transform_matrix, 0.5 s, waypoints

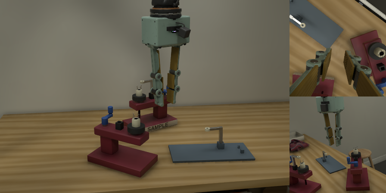R 705 364 197, 1 0 -100, -90 -43 -1, 33. Camera 522 -557 510, 12 94 -32, 99 -13 0
matrix: 0.430 -0.903 0.014 0.705 -0.903 -0.430 -0.002 0.364 0.008 -0.012 -1.000 0.197; gripper: 0.033

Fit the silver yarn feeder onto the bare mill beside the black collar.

matrix: 0.926 -0.373 0.062 0.835 -0.373 -0.928 -0.009 0.361 0.061 -0.015 -0.998 0.157
